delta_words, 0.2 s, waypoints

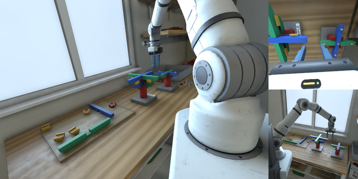R 136 155 870, 0 100 1, 62 -1 79, 48. Base. Camera 371, -4 35 94, 99 11 0

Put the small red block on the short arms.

R left 90 up 10 near 50 tipaway 0 B501500500
